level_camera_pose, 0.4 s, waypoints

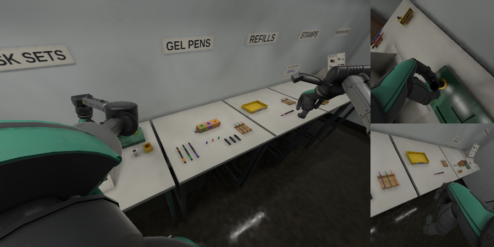R 486 313 446, 0 100 -1, 50 0 87, 26, tips 16 19 107, 16 76 108, 6 43 75, -10 40 66, -22 39 60. L -513 484 511, 31 94 10, 89 -33 31, 16, tips 15 -26 125, 24 -56 125, 6 -58 126, -10 -40 61, -21 -40 55. Base. Head 35 38. Camera 580, -1 63 78, 100 2 0
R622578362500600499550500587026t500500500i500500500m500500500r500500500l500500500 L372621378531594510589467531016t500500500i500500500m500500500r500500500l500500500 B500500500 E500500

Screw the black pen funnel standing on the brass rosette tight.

R622578362500600500549500587027 L372621379532594492592467478002t499486497i499505498m500508497r500499497l500500498 E500496
